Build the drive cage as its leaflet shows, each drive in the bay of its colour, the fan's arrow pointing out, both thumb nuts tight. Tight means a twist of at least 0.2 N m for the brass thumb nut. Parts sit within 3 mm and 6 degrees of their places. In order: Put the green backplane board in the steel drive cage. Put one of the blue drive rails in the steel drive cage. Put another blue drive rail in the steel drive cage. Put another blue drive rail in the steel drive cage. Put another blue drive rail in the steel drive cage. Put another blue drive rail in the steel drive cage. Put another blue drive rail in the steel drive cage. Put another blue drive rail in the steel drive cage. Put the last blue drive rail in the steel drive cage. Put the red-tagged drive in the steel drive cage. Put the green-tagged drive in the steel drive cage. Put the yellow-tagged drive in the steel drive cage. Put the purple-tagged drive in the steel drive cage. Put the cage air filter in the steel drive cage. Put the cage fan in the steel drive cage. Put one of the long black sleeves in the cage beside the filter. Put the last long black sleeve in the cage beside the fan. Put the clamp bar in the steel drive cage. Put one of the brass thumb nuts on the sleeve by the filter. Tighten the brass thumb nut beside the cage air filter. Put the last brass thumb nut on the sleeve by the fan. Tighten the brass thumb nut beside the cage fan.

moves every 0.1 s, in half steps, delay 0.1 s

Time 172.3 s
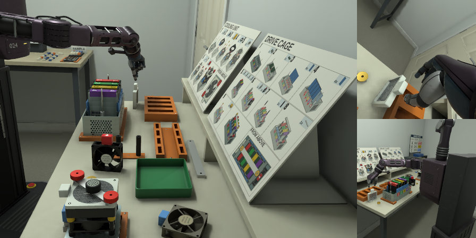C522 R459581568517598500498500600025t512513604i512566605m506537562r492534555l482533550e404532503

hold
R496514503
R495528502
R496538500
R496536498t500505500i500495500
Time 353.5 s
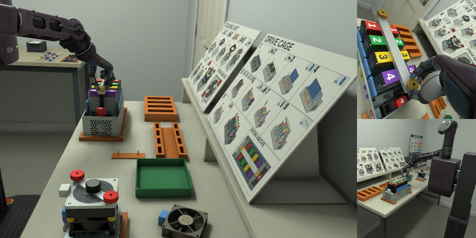C522 R442570489500600499580501560017t509525604i521555605m504554604r492535548l482535543e388514420

R501498503500538500500
R498498504500538500500i498487496m501491497
R497498505500538500500
R497498505500538500500
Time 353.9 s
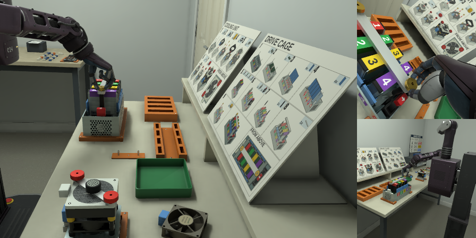C522 R442570489500600500593500537015t508525604i521555605m505552604r492536547l482535543e390514421

R497500505500538500500t511524491
R497498505499536502500
R496498509499522502500t512524490i497487495m499494497
hold
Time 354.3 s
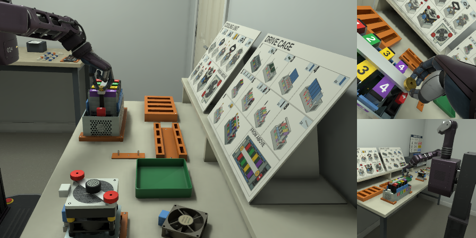C522 R442570488500600499599500515013t508527603i520555605m505549603r492536547l482535543e393513424

R496498509500502500500
Rt514523490i498486495m500496498
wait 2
Rt508512497i499493498m500498499
Rt499500500i499500500m499500500
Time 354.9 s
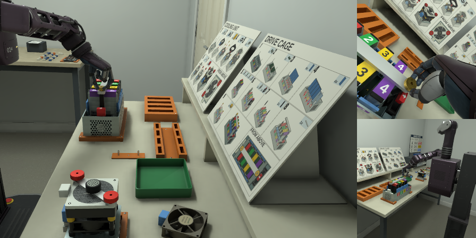C522 R442570488500600499599500514013t507527603i520555605m504549603r492536547l482535543e393513424

Rt500498500i500502500m500502500
Rt501496500i500504500m500504500
Rt504491500i500509500m501510500r500500501l500500501
Rt507491500i500506500m501511501r500499504l500500503
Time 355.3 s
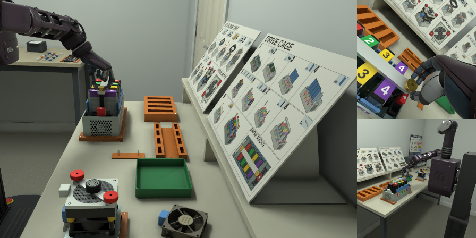C522 R442570489500600500599500514024t506521604i520560605m504555603r492536548l482535543e393513424

Rt507493501i500502501m501510502r500499503l500499503
Rt504498501m501504502r500499505l501498505
Rt501500501i500499500m500500501r500499504l501498503
Rm500499500r500499504l500500502
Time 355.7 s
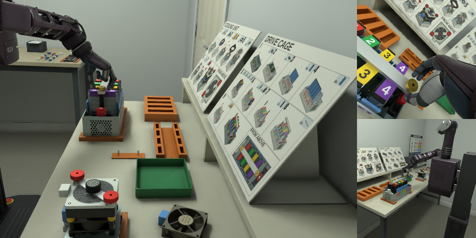C522 R442570489500600500599500514035t513515604i520562606m505563606r492534553l482533548e393513424

Rt500506500i500494500m500494500l500500502
Ri500495500
Rt500506500i500495500m500495500l500499501
Rt500505500i500494500m500494500
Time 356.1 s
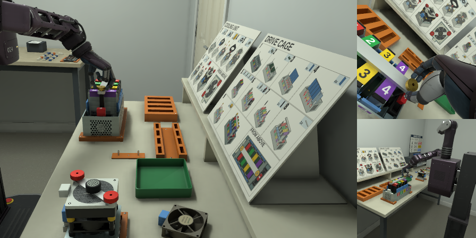C522 R442570489500600500599500514024t513521605i520557605m505558606r492533555l482533550e393513424

Rt500504500m500494500
Rt500499500i500499500m500494500
Rt500506498i500496498m500497498
R497500501t501517495i499491497m500494496r500501498l500501498
Rt502525491i498488496m499490495r500500497l501500498
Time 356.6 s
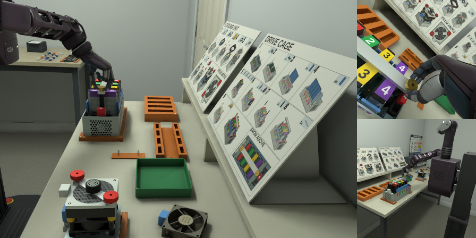C522 R442570489500600499599500514019t512523604i520555605m505554605r492534554l482533549e393513424

Rt502520494i498490497m500492497l501500498
Rt502518494m500492497r500500498l501500498
Ri499489497r500500498
R499498502500508500500r500500498l500500498e503492504
R499498502500522500500e512490512
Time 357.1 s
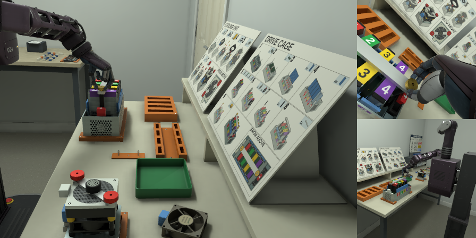C522 R442570489500600500599500512018t512524604i521555605m505553605r492533551l483533546e394513424

R498498504500532500500r500500498l500500498
R498500504500536500500e524490524
R499500502500536500500t505518495r500501498l500501498e524480529
R499498502498538499500e526470534
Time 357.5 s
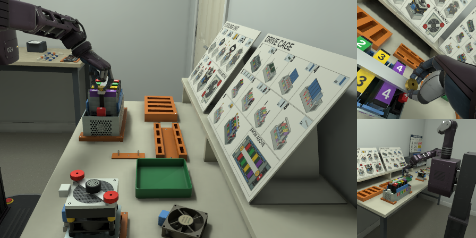C522 R442570489500600500600500492017t509524604i521554605m506553605r492533549l482533544e398510429

R499498502498538499500t508521493i497489496m499491496e523466535
R499500502499538502500t509523492i497488496m499490496r499501499l500501499e522460539
R499500502499538502500t511526490i497486495m499489495e521458541
R499498502500538500500e519452549
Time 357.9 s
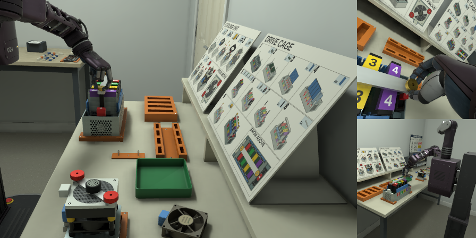C522 R442570489499600500594501467017t508524604i521554605m505553605r492535548l482535543e403502436

R499498502498538499500t512526490r500501499e517454548
R499498502498538499500e516456551
R499498502498530499500e512468541
R500498504500516500500t514526489i496485494m500491496
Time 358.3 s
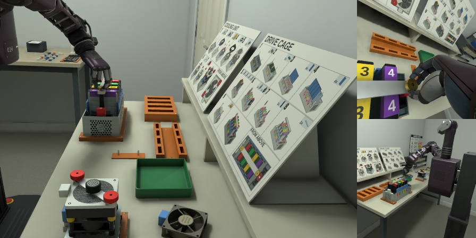C522 R442570489500600499583500444014t508525604i521554605m504550604r492536547l482535543e405494445

R502498505500506500500m500494497
hold
hold
Rt511519494i497487496m500496499
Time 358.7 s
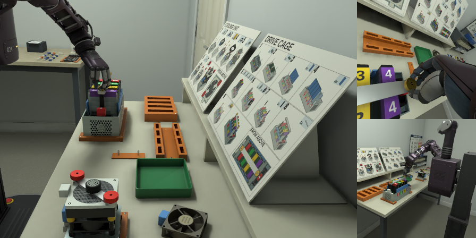C522 R441570488500600499580500440014t509526604i521554605m504549603r492536547l482535543e406494446

Rt504506499i499496499m500499500e498492504
Rt500499500i500501500m500501500
R501498507t500497500i500503500m500503500
Rt501496500i500505500m500505500
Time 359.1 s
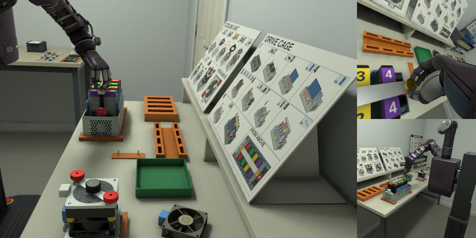C522 R442570489500600499580500440019t507523604i521556605m504551604r492536547l482535543e406493447

R500498504t504491500i500510500m500512501r500500503l500500502
Rt504492500i499506500m501513501r500499503l500499502
Rt503495501m501509501r500498506l500498505
Rt502499500m501502500r500500504l500499503
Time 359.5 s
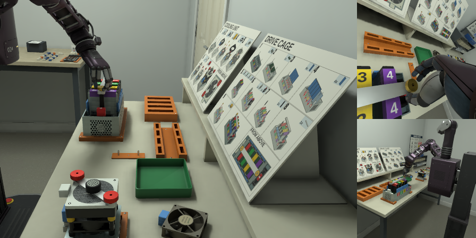C522 R442570489500600499580500440037t511514604i520564605m505565605r492534551l482534545e406492447

Rm500499500r500500503
Rt501501500r500500502l500500501
Rl500500501
Rr500500502l500500501
Rr500500501l501500502
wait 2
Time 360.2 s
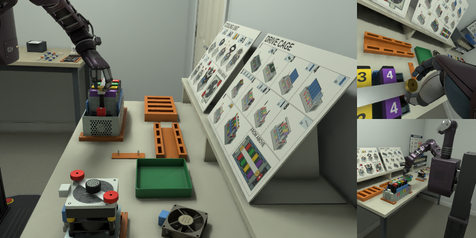C522 R442570489500600499580500440036t513515604i520564605m505564605r492534555l482533549e406493447

R500502504500486500500t500501500i500499500m500499500e494488499
R500504504500468500500
R500502504500442500500
R497502501501420503500e459534421
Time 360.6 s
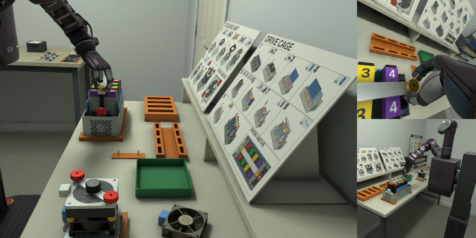C522 R442571490499600499591500458034t513516604i520563605m505563605r492534555l482533550e403492444

R497500501502408501500e448566399
R497498501501412498500e447580405
R500498500501440498500
hold
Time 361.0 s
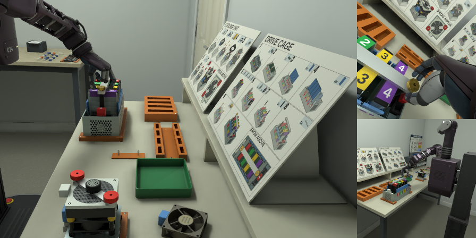C522 R442571489499600499599501514034t513516604i520563605m505563605r492534555l482533550e394504428

hold
Rt500505500i500495500m500496500
hold
Rt500505500i500494500m500495500
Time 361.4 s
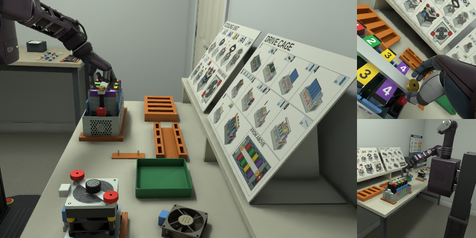C522 R442571490499600500599501515028t513519605i520559606m505560605r492534555l482533550e394504427

Rt500504500i500494500m500495500
Rt500504500i500494500m500496500
Rt500499500i500494500m500495500
Ri500499499m500495500
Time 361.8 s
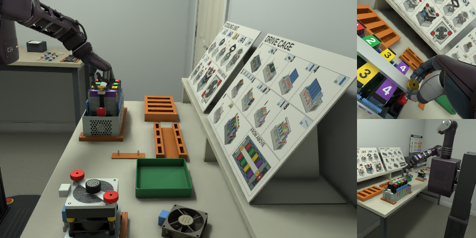C522 R442571490499600500599501514021t513521605i520554606m505555605r492534555l482533550e394504427

Rt500503499i500497499m501500500
Rt501514497i499493498m500497498r500500499
Rt502522494i498489497m500494497r500500497l500500498
Rt502521494m499492497
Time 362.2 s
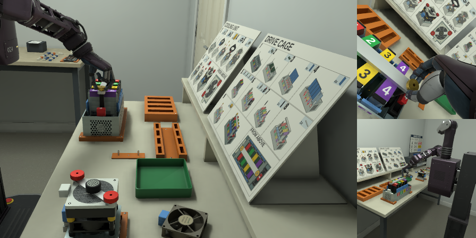C522 R442571489499600500599501514018t513523604i520553606m505554605r492534553l482533549e394504427

Ri498488497
R499498502498502499500i498488496r500500498l500500498
R499500502498514499500m500492497r500500498e506508501
R499500502500528500500r500500498l501500498
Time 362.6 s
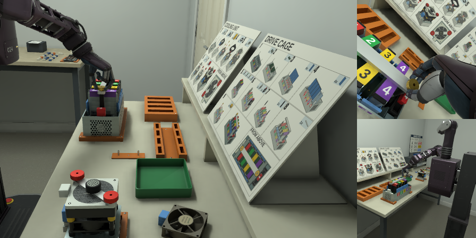C522 R442571490500600499599500511018t512522605i520553606m505553605r492534551l482533547e395504428

R499500502500536500500
R497500501500538500500r500500498l500501498
R497500501500538500500t505521493m500491496l500500498
R498500499500538500500t507523492i497488496m499489495r500501498l500500498
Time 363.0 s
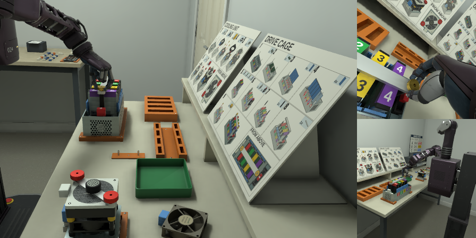C522 R442571490499600500598501483018t508523604i521552605m506554605r492534549l482534544e399504432

R498500499498538499500t509526490i497487495m499488494l500501499e523482531
R498500499498538499500t510527490i497486495m499487494e523468541
R498498504500538500500t511526490i497485494r499501499e521462545
R498498504500538500500i497484494m500490496l500501499e518464546
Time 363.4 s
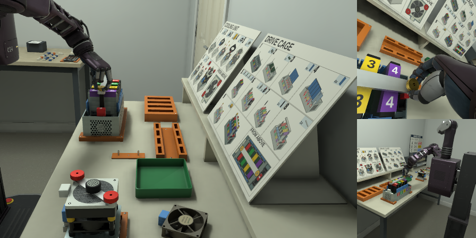C522 R442571489500600500592500461016t507524604i521553606m505552604r492535548l482535543e403499439

R498498504498538499500t513526490
R498498504498536499500e515474543
R498498504500524500500
Rt516526490i496484494m499489495r500501500
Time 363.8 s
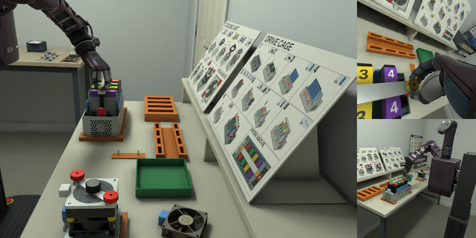C522 R442571489500600499581500441015t506525604i522553606m505553604r491536547l482536543e406494446

hold
Rt517526489
R500498504t517526489i495483493
Rt509514496i497491497m500495498
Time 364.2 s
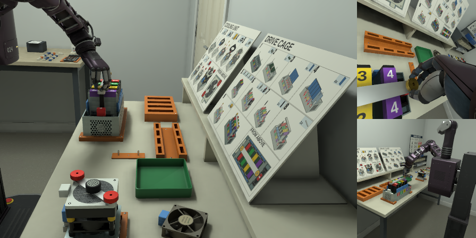C522 R442571489500600499580500440015t507525604i522553606m504551604r491536547l482536542e406494447

Rt499500500i500499500m500501500e498488508
R502496505t499498500i500502500m500503500
Rt500496500i500504500m500505500
Rt503491500i500511499m501511500r500500501l500499501
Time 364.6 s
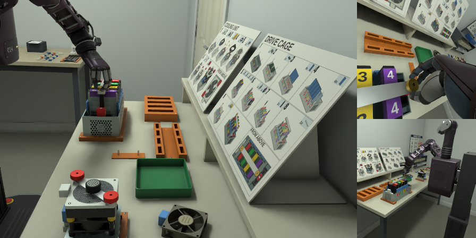C522 R442571489500600500580500440021t505522604i522555606m504555604r491536547l482536542e406493448

Rt506490500i499510499m501512500r500497503l501498503
Rt506494501i498506500m501506501r500499503l500499503
Rt504499501i498501500r500499506l500499505
Rl500499504
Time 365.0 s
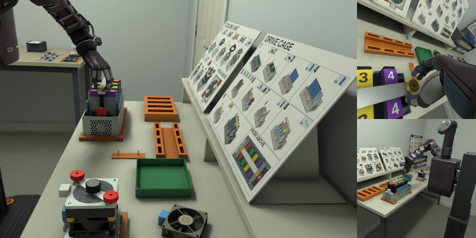C522 R442571490500600500580500440038t511513605i521564605m505565605r491535551l482534546e406493448

Rm500499500r500499504
Rl501500502
hold
hold
R496480503e489476504
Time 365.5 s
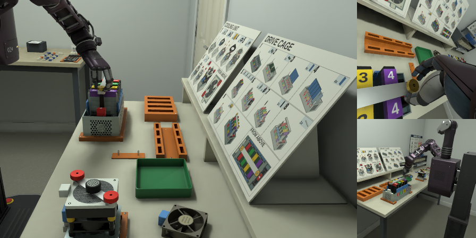C522 R442571489500600500580500440037t512515605i520564605m505564605r492534555l482533550e406493448

R496460503500498500500e478452510
R491444500500494500500e464436507
R483440499500488500500t501495500i500505500m500505500e456444495
R474442499500480500500t501493500i500507500m500507500e451460477
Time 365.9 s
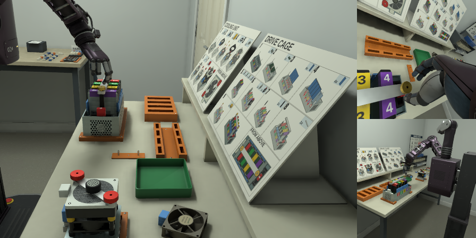C522 R440560489500600500583500445041t512512605i520566605m505566605r492534555l482533550e400482449

R466446497500472500500
R461446497500468500500
R460444497500466500500
R461446497500468500500
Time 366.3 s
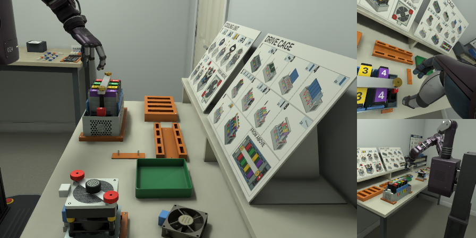C522 R434550488500600500592500462050t513508605i520571605m505571605r492534555l482533550e389478439

R463452498500470500500
R471462500500476500500
R479472501500482500500
R488486501
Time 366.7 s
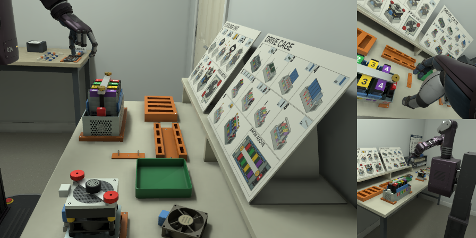C522 R428542488500600500598500479050t513508605i520571605m505571605r492534555l482533550e380479432

hold
hold
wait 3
R501500503
hold
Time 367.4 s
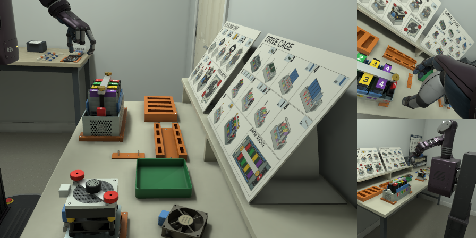C522 R427542488500600500598500480050t513508605i520571605m505571605r492534555l482533550e380479431

hold
hold
hold
hold
